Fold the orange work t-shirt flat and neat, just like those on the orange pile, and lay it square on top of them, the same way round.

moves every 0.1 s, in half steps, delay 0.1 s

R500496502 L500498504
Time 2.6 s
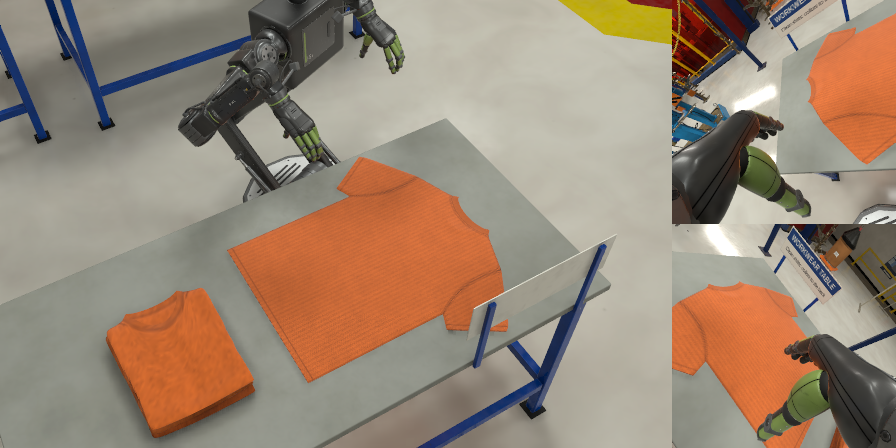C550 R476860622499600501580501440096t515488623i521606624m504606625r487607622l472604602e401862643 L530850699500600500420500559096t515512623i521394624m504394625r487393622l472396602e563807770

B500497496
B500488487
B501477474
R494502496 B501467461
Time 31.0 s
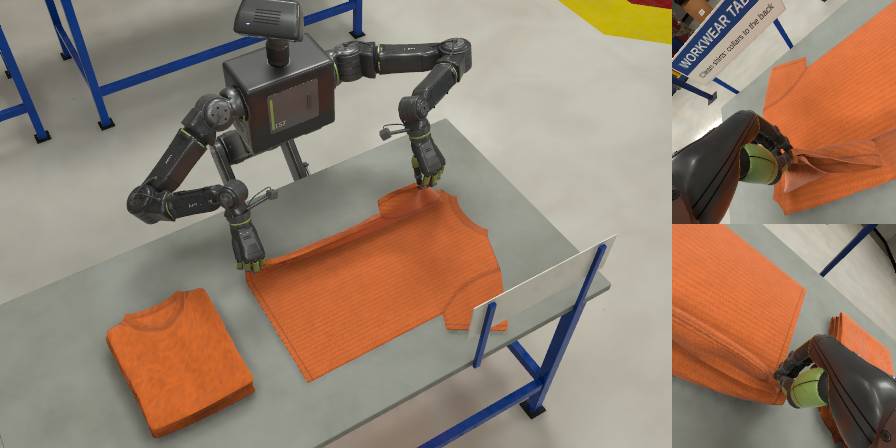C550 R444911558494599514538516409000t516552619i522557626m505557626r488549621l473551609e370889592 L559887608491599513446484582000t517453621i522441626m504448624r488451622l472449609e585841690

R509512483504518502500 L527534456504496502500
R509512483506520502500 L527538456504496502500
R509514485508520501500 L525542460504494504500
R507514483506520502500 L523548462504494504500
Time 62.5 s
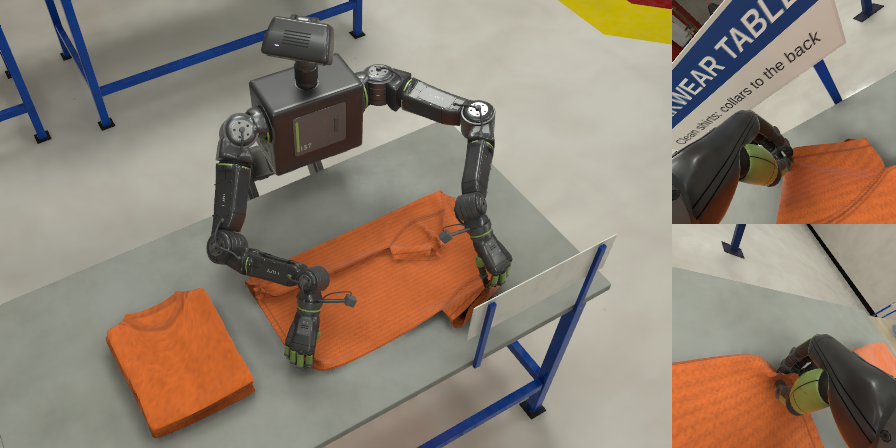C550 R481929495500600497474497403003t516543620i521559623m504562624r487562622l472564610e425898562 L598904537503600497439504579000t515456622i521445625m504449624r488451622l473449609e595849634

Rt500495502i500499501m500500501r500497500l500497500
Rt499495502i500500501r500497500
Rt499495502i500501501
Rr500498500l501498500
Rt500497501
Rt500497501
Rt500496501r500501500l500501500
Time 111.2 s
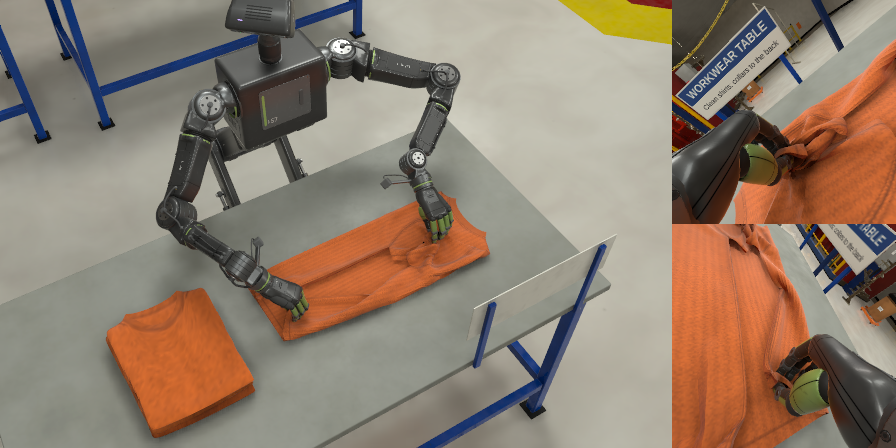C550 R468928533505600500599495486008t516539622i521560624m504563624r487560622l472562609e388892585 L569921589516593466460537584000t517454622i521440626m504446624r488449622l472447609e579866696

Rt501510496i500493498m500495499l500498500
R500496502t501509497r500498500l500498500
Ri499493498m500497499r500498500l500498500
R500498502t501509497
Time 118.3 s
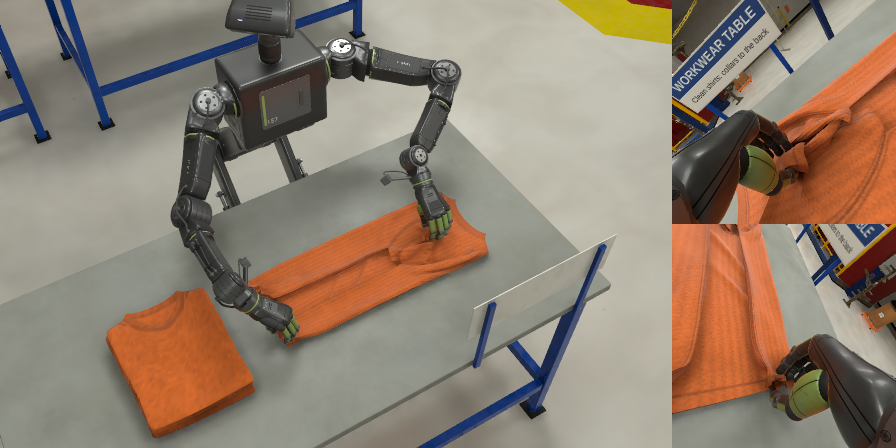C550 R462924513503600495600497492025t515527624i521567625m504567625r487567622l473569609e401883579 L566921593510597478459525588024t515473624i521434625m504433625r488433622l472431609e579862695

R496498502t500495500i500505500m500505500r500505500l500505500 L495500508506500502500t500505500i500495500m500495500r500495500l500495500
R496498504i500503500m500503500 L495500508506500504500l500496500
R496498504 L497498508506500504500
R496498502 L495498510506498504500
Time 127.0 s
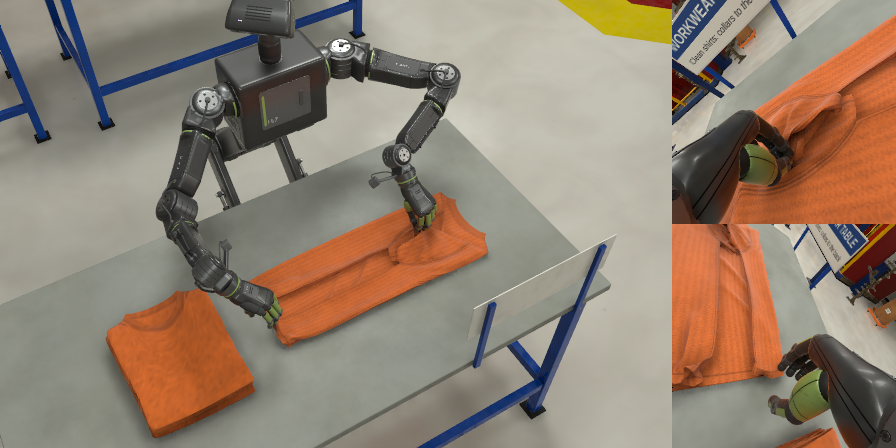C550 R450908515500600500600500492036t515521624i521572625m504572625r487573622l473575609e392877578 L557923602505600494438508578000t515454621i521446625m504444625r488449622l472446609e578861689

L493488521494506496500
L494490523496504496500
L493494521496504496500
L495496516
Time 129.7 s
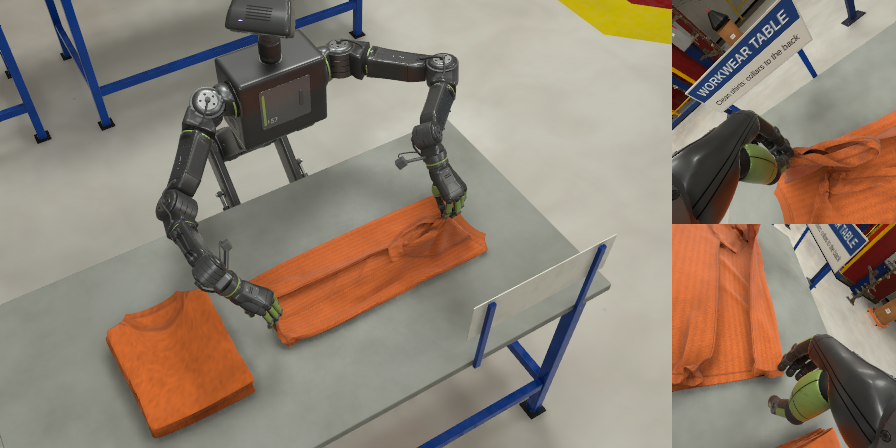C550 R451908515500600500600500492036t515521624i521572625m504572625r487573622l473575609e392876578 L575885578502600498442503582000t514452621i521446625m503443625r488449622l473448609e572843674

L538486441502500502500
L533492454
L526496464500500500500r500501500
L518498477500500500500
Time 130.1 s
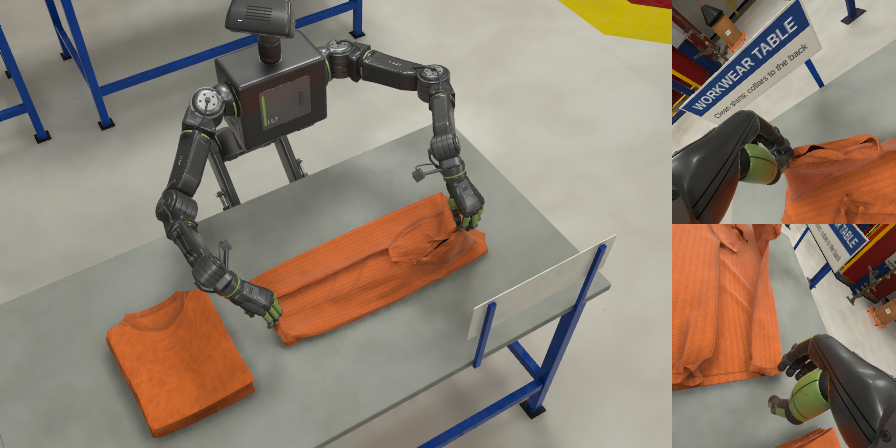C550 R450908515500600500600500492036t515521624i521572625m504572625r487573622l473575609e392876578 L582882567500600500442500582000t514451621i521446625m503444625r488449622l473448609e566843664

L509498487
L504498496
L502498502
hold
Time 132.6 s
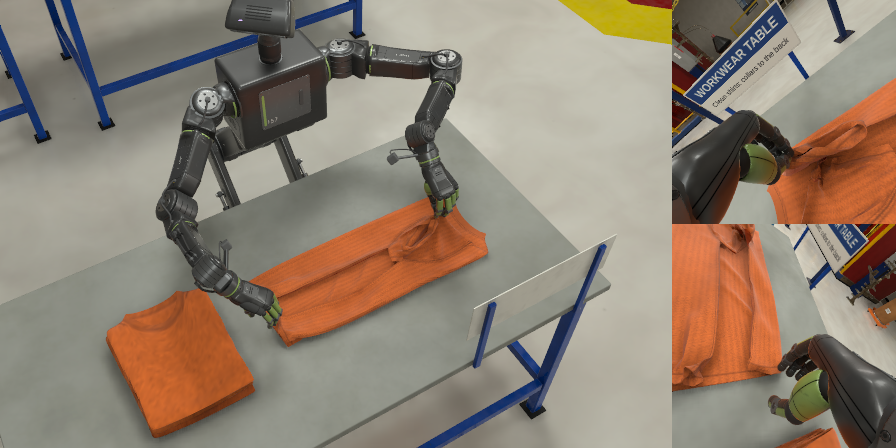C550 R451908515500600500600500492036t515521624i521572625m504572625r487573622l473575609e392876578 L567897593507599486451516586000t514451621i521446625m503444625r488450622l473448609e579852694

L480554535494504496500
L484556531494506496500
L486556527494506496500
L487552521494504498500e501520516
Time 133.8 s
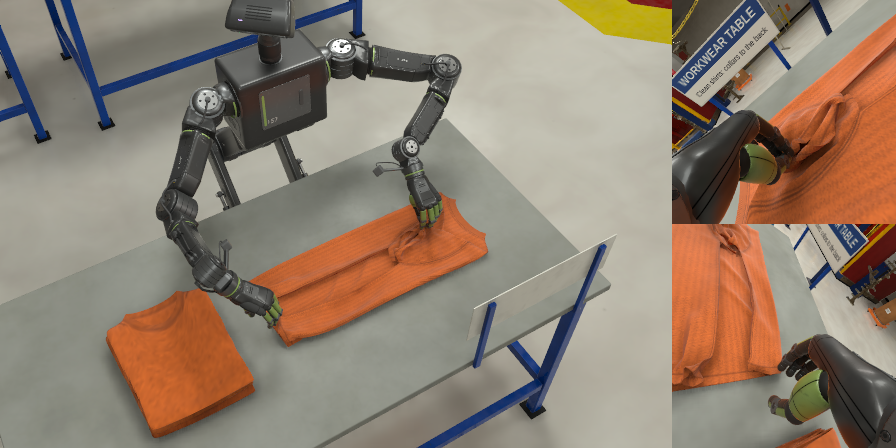C550 R451908515500600500600500492036t515521624i521572625m504572625r487573622l473575609e392876578 L562922603511597477458526587000t514451621i521446625m503444625r488450622l473448609e580863702

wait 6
L496498506502500500500t503491496i499509496m501506497r500499500l500499500
L495500508504498502500t502501500i499503498m501502498r500495500l499495500
L495500508504498502500t501512503i500497500m501498500r500492500l500492500
L494498506504498502500t500517504i500493501m500495500r500489500l500492500
L495498508504496504500t500517504i500494501m500494501l500493500
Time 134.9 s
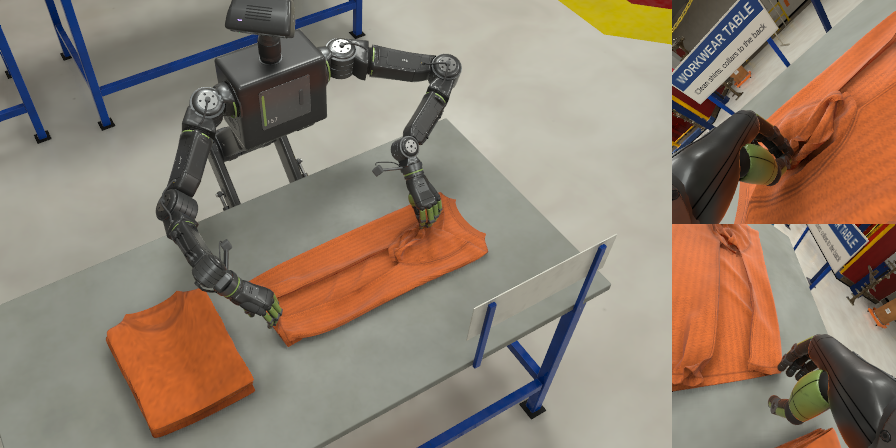C550 R451908515500600500600500492036t515521624i521572625m504572625r487573622l473575609e392876578 L561922604510597480457523587000t515458622i521444625m504443625r488444622l472442609e580863702

L493500509506496504500t500510501i500494500m500494500r500494500l500493500
L493500509506496502500i500496500r500496500
L494498506504498502500t500503500i500496500m500496500r500496500l500495500
L495498508504498504500t500503500i500496500m500497500r500497500l500496500
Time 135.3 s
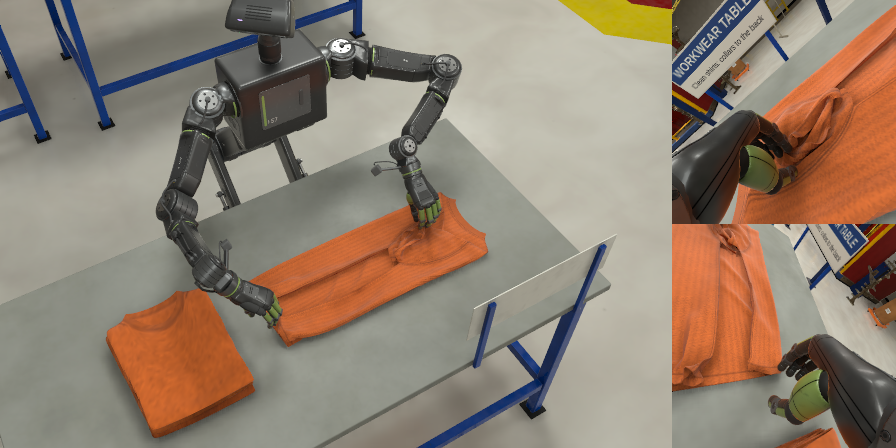C550 R451908515500600500600500492036t515521624i521572625m504572625r487573622l473575609e392876578 L559923605509598484454518587020t515471624i521436625m504436625r488435622l472434609e580862701

L497500508506496504500t500505500i500495500m500495500r500495500l500495500
L495500508506496502500
L495500508504496502500t500505500i500495500m500495500r500495500l500495500
L495500508504496504500i500497500
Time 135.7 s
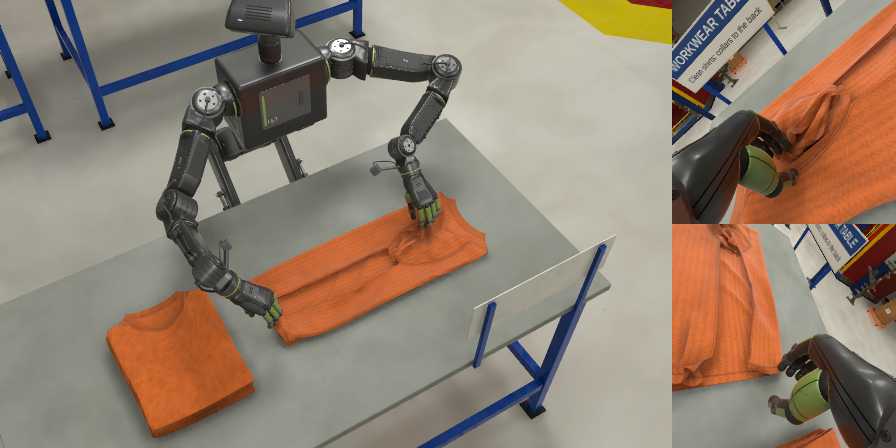C550 R451908515500600500600500492036t515521624i521572625m504572625r487573622l473575609e392876578 L558923607507599488452514587029t515475624i521431625m504431625r488431622l472429609e580862700

L495500508504498504500l500498500
L493500509504498502500
L491500509504500502500
L483502511506500502500
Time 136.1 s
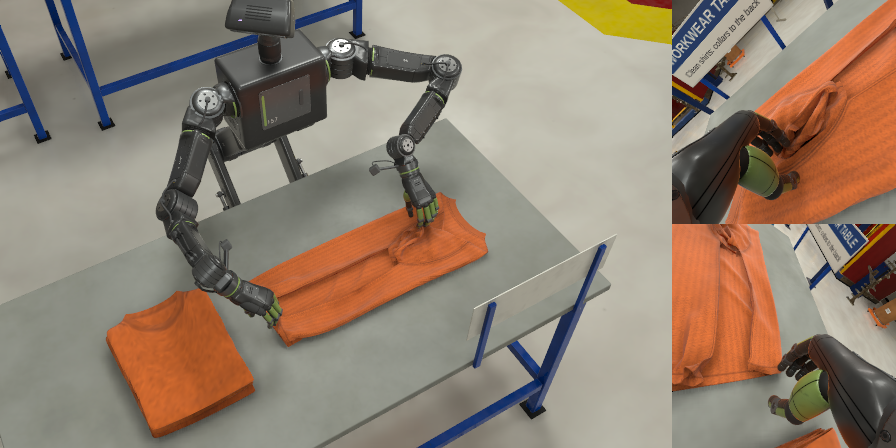C550 R451908515500600500600500492036t515521624i521572625m504572625r487573622l473575609e392876578 L557923609505599491450510586035t515478624i521428625m504428625r488427622l472426609e580861700

L477504518506500504500
L475504520506500506500
L477500520508500503500
L477498518508500503500
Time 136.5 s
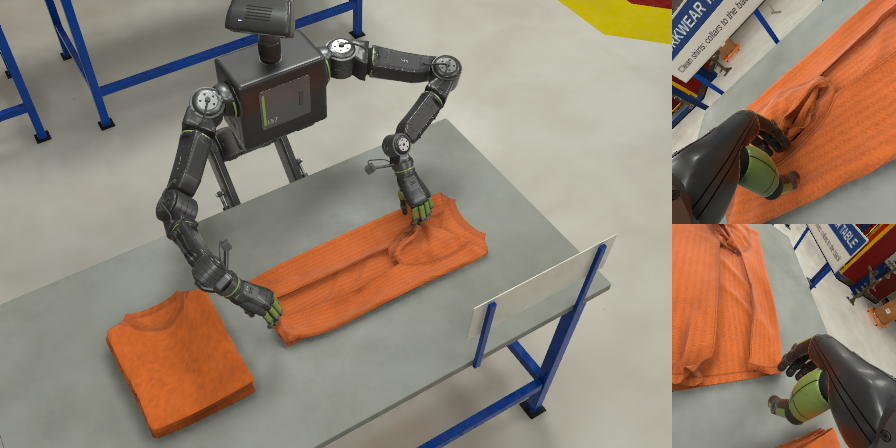C550 R451908515500600500600500492036t515521624i521572625m504572625r487573622l473575609e392876578 L552925612502600496450504586035t515478624i521428625m504428625r488427622l472426609e580861699

L477496516504500504500
L477492518502500502500
L479490518
L481484513
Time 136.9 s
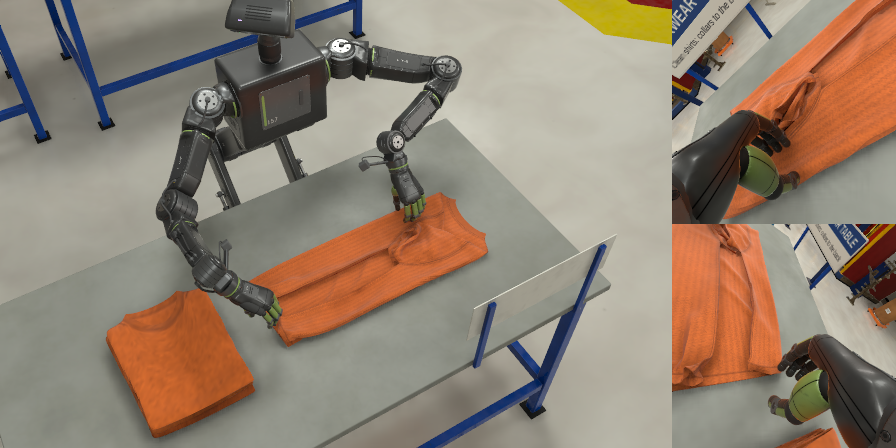C550 R450908515500600500600500492036t515521624i521572625m504572625r487573622l473575609e392876578 L547924615500600500450500586035t515478624i521428625m504428625r488427622l472426609e580861698

L481478511
L483472509
L484466505
L486456503
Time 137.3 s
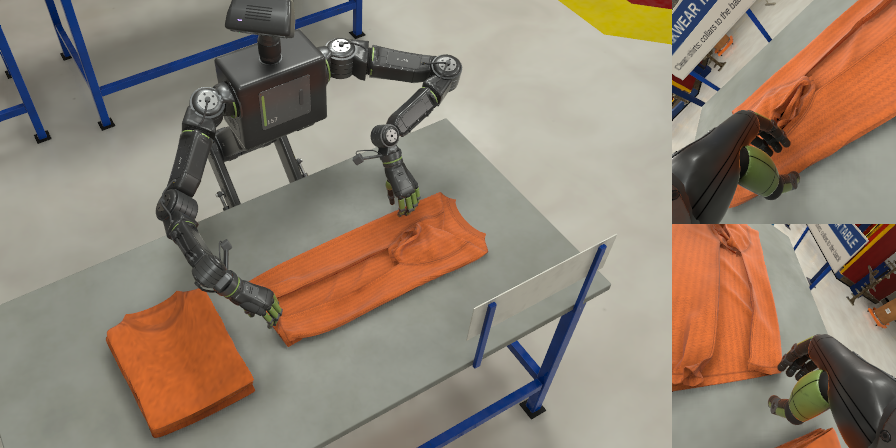C550 R450908515500600500600500492036t515521624i521572625m504572625r487573622l473575609e392876578 L543919618500600500449501586035t515478624i521428625m504428625r488427622l472426609e580859698

L488450501e501470492
L490458499
L494470498
L498482500
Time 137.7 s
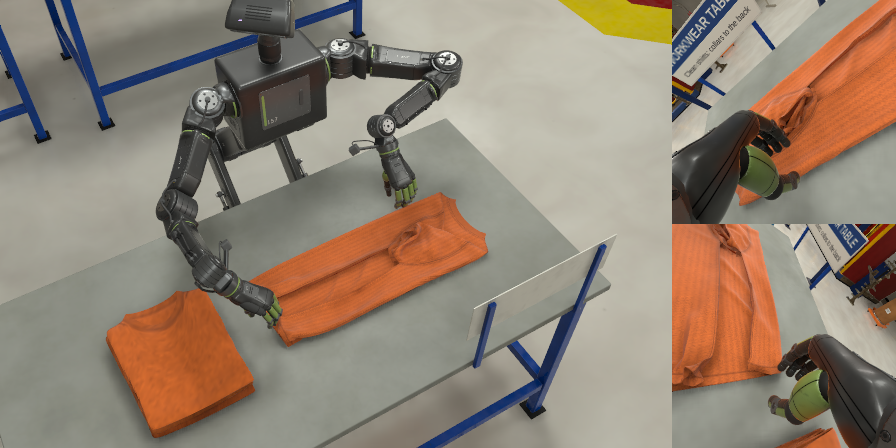C550 R450908515500600500600500492036t515521624i521572625m504572625r487573622l473575609e392876578 L541910617500600500449500586035t515478624i521428625m504428625r488427622l472426609e580855696

hold
hold
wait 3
L500500500
hold
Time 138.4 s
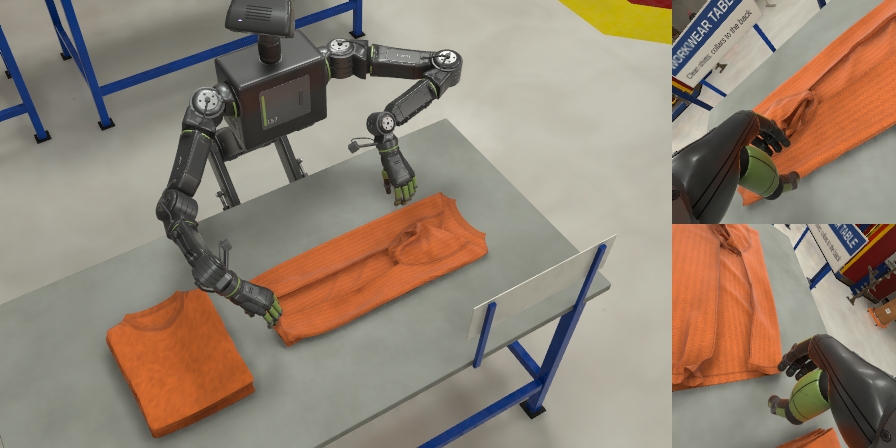C550 R451908515500600500600500492036t515521624i521572625m504572625r487573622l473575609e392876578 L541908617500600500449500586035t515478624i521428625m504428625r488427622l472426609e580854696

hold
hold
B500498501
B499493505
B498485510
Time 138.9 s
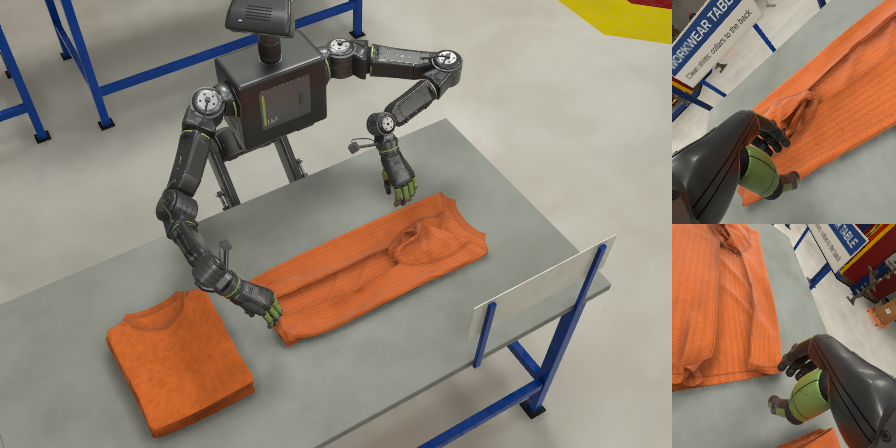C550 R451908515500600500600500492036t515521624i521572625m504572625r487573622l473575609e392876577 L540909617500600500449500586035t515478624i521428625m504428625r488427622l472426609e578854696

B497477515
B496469520
B496462525
B495456528
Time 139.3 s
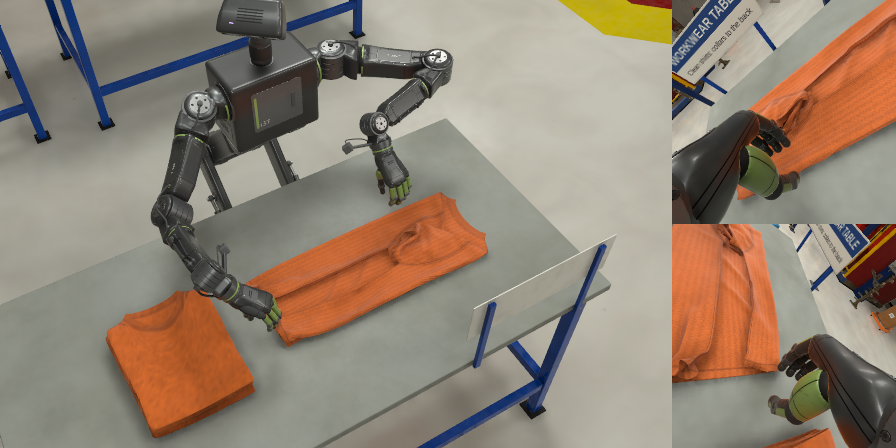C550 R450908512500600500600500496036t515521624i521572625m504572625r487573622l473575609e388876572 L535909617500600500446500584035t515478624i521428625m504428625r488427622l472426609e570854697

B495451532
B494446536
B494442538
B494439540
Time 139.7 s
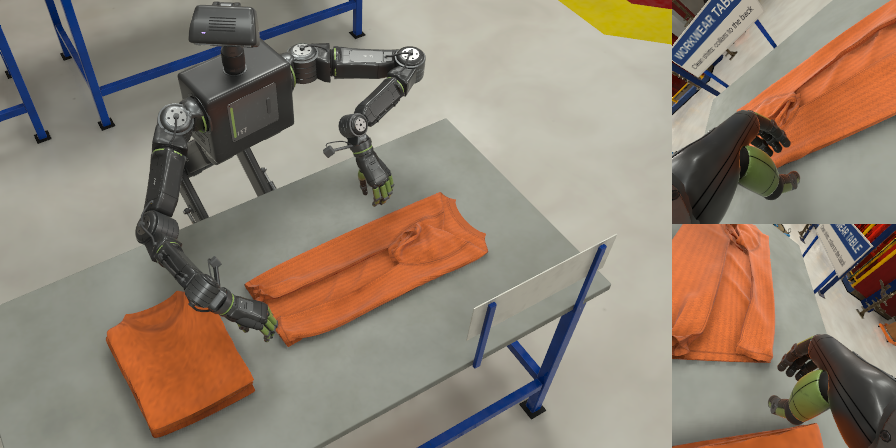C550 R448908503500600500600500506036t515521624i521572625m504572625r487573622l473575609e381876557 L522909617500600500438500578035t515478624i521428625m504428625r488427622l472426609e549854700

B494437541
B494436542
B494435542
B494436542
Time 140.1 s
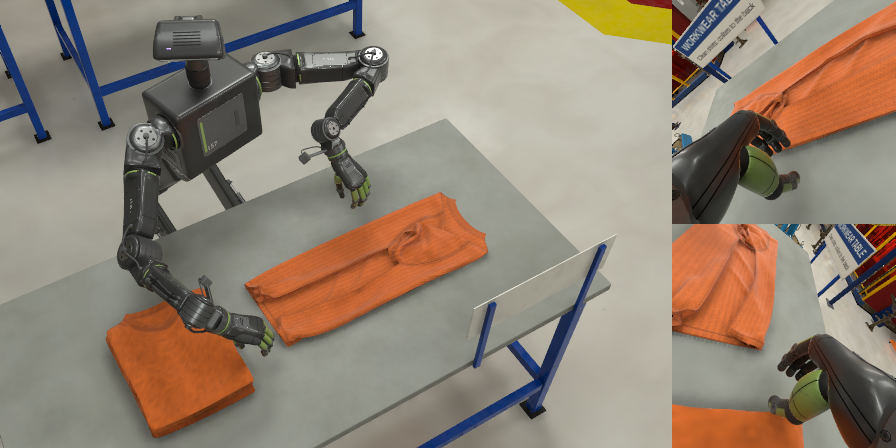C550 R446908491500600500598500520036t515521624i521572625m504572625r487573622l473575609e372876532 L503909614500600500427500568035t515478624i521428625m504428625r488427622l472426609e515854700

B494438541
B494442538
B494445536
B495450533
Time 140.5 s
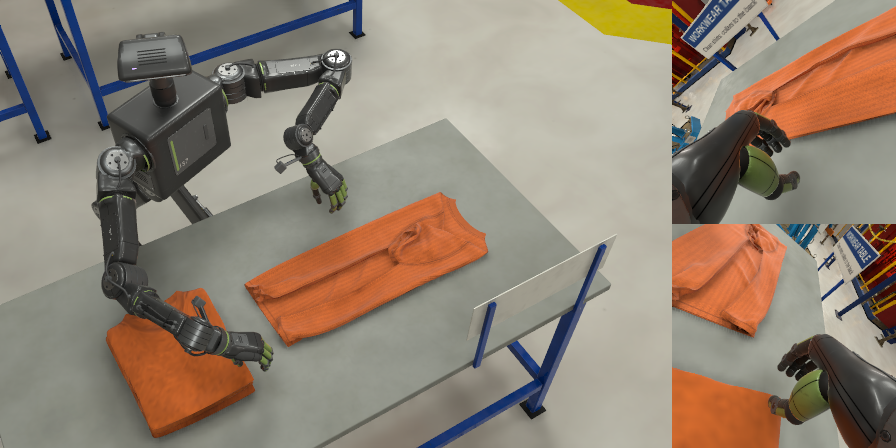C550 R446908481500600500595500531036t515521624i521572625m504572625r487573622l473575609e368876516 L490909609500600500420500560035t515478624i521428625m504428625r488427622l472426609e495854697

B495456529
B496462525
B496468521
B497476516
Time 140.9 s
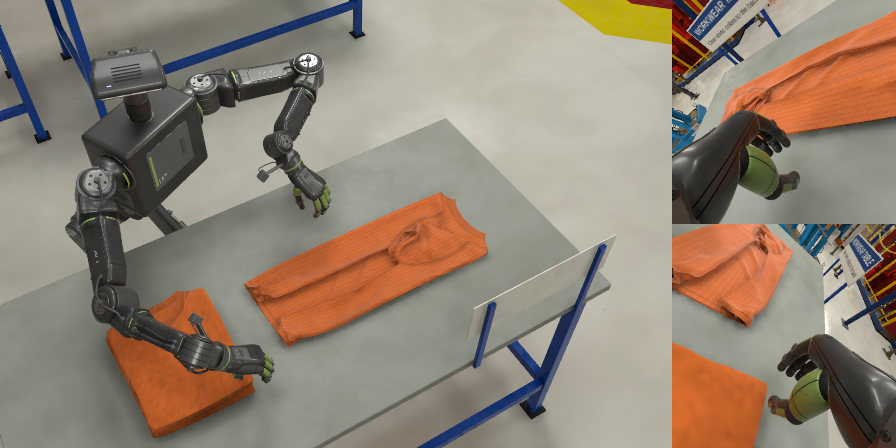C550 R447908473500600500592500540036t515521624i521572625m504572625r487573622l473575609e366876501 L478909605500600500415500552035t515478624i521428625m504428625r488427622l472426609e476854693

B498483511
B499491506
hold
hold
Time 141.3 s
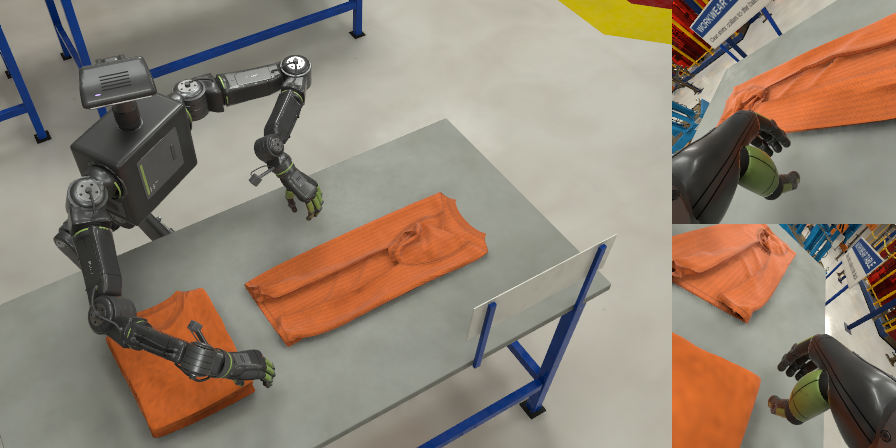C550 R447908469500600500590500543036t515521624i521572625m504572625r487573622l473575609e366876495 L474909602500600500413500549035t515478624i521428625m504428625r488427622l472426609e468854691

hold
hold
hold
R503496508t500499500i500502500m500502500r500501500l500501500 L494496494500498500500t500502500i500498500m500499500r500498500l500498500
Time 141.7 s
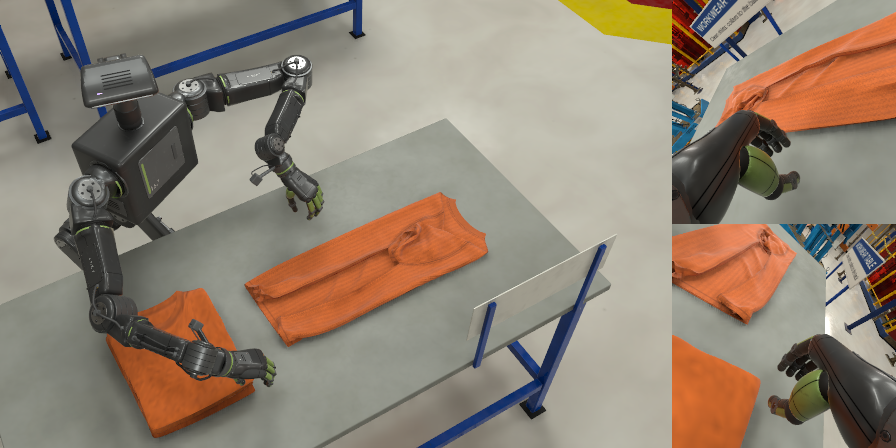C550 R447908470500600500590500543036t515521624i521572625m504572625r487573622l473575609e366876495 L474909603500600500413500549035t515478624i521428625m504428625r488427622l472426609e469854690

R509494517t500497500i500503500m500503500r500503500l500503500 L487496487t500503500i500497500m500497500r500497500l500497500
R516494531500498500500 L480494471500496500500
R523494544500496500500t500497500i500503500m500503500r500503500l500503500 L469494454500492500500t500503500i500497500m500497500r500497500l500497500
R532494556500496498500 L458492439500488498500
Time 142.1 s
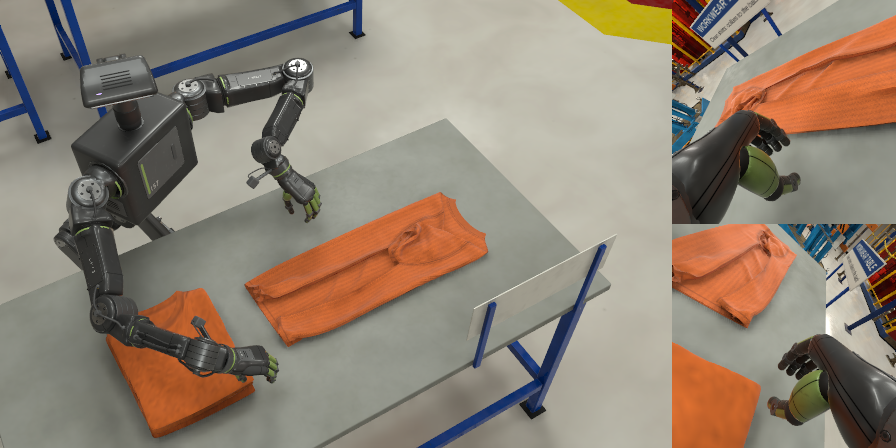C550 R450908473500600500590500543040t515519624i521575625m504575625r487575622l473577609e366877495 L472908599500600500412500548040t515481624i521426625m504425625r488425622l472423609e470854685

R537492566500494498500t500497500i500503500m500503500r500502500l500502500 L451492425500488498500t500503500i500497500m500498500r500498500l500497500
R539494575500494500500 L448494416500486498500
R540498579500494500500t500497500i500502500m500502500r500503500l500503500 L446496412500484498500t500503500i500498500m500497500r500497500l500498500
R537502576502494498500 L448500416500484500500m500498500
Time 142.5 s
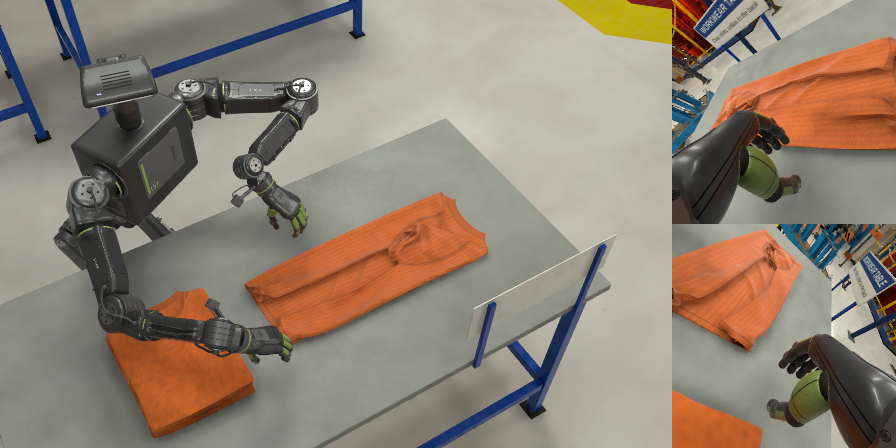C550 R458907487500600500588499547047t514516624i521578625m504578625r487577622l472580610e371880498 L462907583501600500408501539046t515484624i521422625m504423625r488422622l472420609e474854661

R533506570502494498500 L452504421498484500500
R529512566500494498500 L457508429498484498500e471488398
R524514560500492498500 L463514434500484498500e463482408
R520520553502492498500 L470520442500484498500
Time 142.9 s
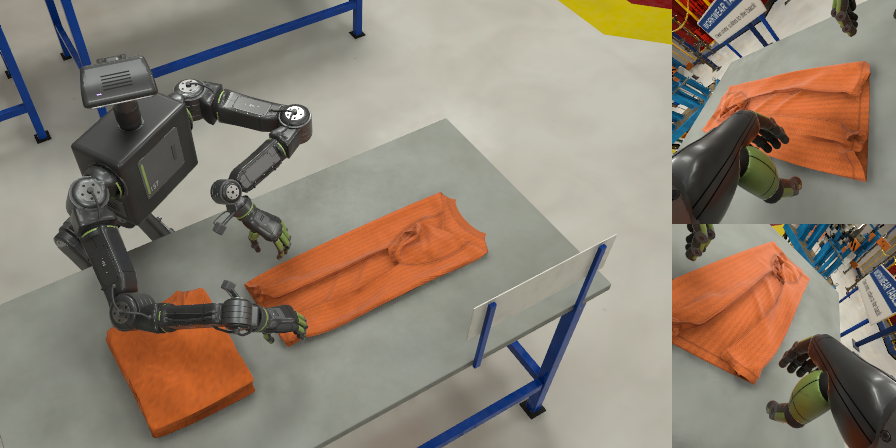C550 R466909504502600501586498552049t514515624i521579625m504579625r487580622l472582610e377883503 L451909563502600500403502525049t514485624i521422625m504421625r488420622l472419609e467853630

R517526545502494498500 L475526454498484498500
R515526535500494498500 L481526465498486498500
R508528524 L488528477500488500500
R505526516500496500500 L493526486498490500500e484528479
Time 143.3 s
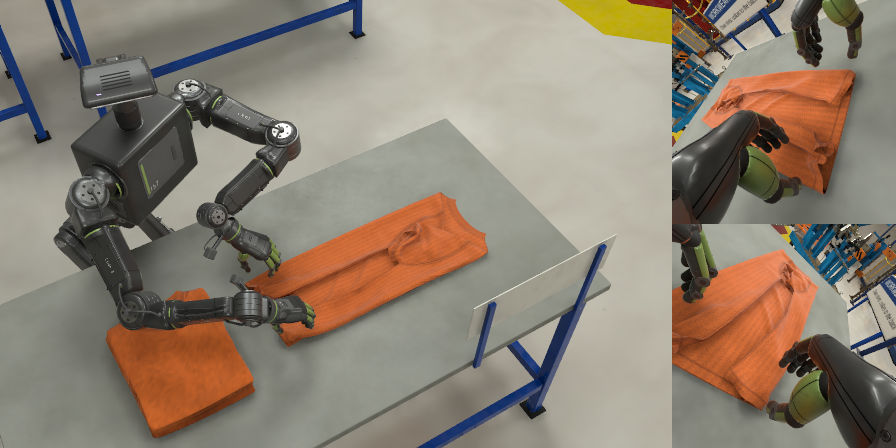C550 R469915512503600502583497556049t514515624i521579625m504579625r487580622l472582610e379886505 L446914553503600500401503515049t514485624i521421625m504421625r488420622l472419609e462856620

R503522510 L494522494498492498500e491532491
R500514504500498498500 L498514500500494498500
R498508502 L498508502500496500500
R498500502500498500500
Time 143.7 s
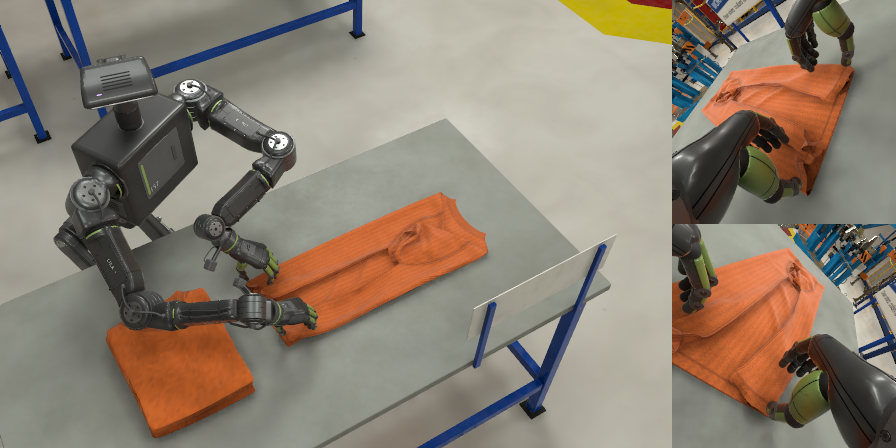C550 R470920514503600502582497558049t514515624i521579625m504579625r487580622l472582610e379889506 L445919551504600500400504509049t514485624i521421625m504421625r488420622l472419609e459861617

L500500502
R500498502500500500500
hold
hold
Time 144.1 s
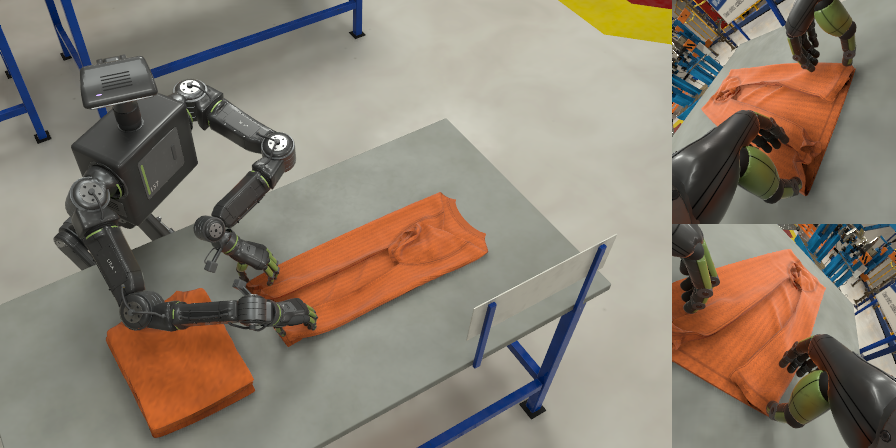C550 R470921514503600502581496558049t514515624i521579625m504579625r487580622l472582610e379889507 L445920551503600500400503508049t515485624i521421625m504421625r488420622l472419609e459862617

hold
R498496504
hold
R500496504
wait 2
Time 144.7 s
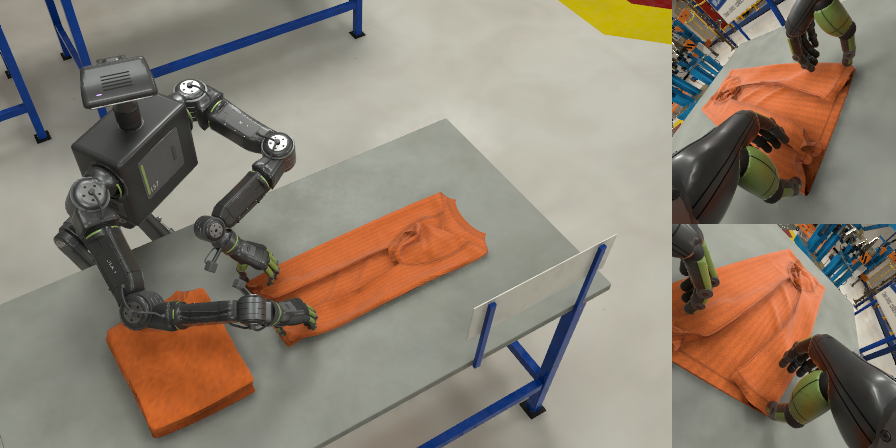C550 R470920514503600502581496558049t514515624i521579625m504579625r487580622l472582610e379889507 L445920551503600500400503508049t514485624i521421625m504421625r488420622l472419609e459862617

hold
R500500502 L500500504
R500502502 L500502504
R500508500 L502508506
R500512500 L502514506
